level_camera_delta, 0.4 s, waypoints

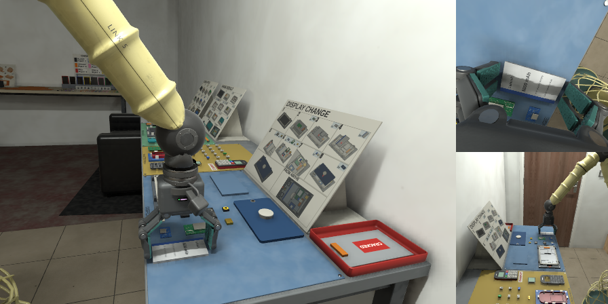R -77 343 470, 0 100 1, -95 0 -30, 112. Base. Camera 354, 2 29 96, 100 -5 0

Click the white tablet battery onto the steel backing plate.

R501506500500500500500 B500500500
